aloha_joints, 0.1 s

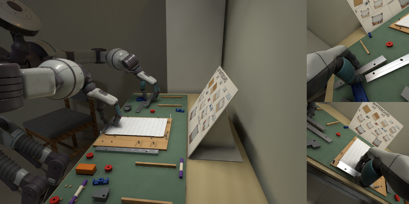R joints 133 38 -103 138 -128 87 -77, 572 -21 828, -1 0 -100, 100 2 -1, 23, tips 22 36 153, 30 78 154, 5 79 154. L joints 110 74 -77 122 56 -66 53, 700 344 822, 0 0 -100, -100 0 0, 20, tips 22 -36 153, 30 -77 155, 6 -78 154. Torso joints 279. Base. Camera 933 -871 1242, -16 93 -34, 99 16 -4
[1.920, 1.299, -1.346, 2.127, 0.979, -1.146, 0.926, 0.17, 0.022, -0.036, 0.153, 0.030, -0.077, 0.155, 0.006, -0.078, 0.154, 2.329, 0.667, -1.794, 2.409, -2.239, 1.516, -1.352, 0.19, 0.022, 0.036, 0.153, 0.030, 0.078, 0.154, 0.005, 0.079, 0.154, 0.279, 0.000, 0.000, 0.000]

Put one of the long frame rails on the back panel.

[1.921, 1.299, -1.346, 2.127, 0.979, -1.147, 0.926, 0.05, 0.023, -0.048, 0.150, 0.030, -0.069, 0.153, 0.006, -0.075, 0.153, 2.329, 0.666, -1.794, 2.407, -2.236, 1.516, -1.354, 0.26, 0.022, 0.032, 0.153, 0.030, 0.085, 0.154, 0.005, 0.083, 0.154, 0.279, 0.000, 0.000, 0.000]
